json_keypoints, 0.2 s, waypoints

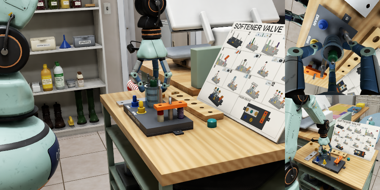R 382 93 90, -1 1 -100, 99 14 -1, 57, tips 0 -37 146, 32 18 146, -31 17 146. Base. Camera 174 -890 340, 16 95 -26, 98 -19 -5
{"arm": {"points": [382.3, 92.5, 210.4, 343.5, 87.9, 90.6, 419.6, 98.4, 90.2], "thumb": [0.0, -37.0, 146.2], "index": [32.0, 17.6, 146.1], "middle": [-31.2, 17.1, 145.9]}, "base": [0.0, 0.0, 0.000]}

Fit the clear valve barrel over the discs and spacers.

{"arm": {"points": [382.3, 92.5, 240.4, 337.0, 87.0, 120.6, 426.1, 99.3, 120.2], "thumb": [0.0, -43.6, 146.2], "index": [37.0, 21.6, 146.1], "middle": [-38.0, 21.4, 146.0]}, "base": [-0.2, 0.0, 0.000]}
